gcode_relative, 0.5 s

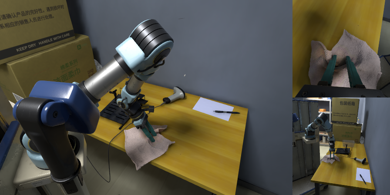R 295 -509 18, -27 -44 -86, -86 51 0, 29. Camera -304 -325 695, 79 -21 -57, -27 -96 -3

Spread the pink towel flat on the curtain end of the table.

G91 G1 X56.4 Y18.8 Z-1.2 A0.0 B0.0 C0.0 S29.2
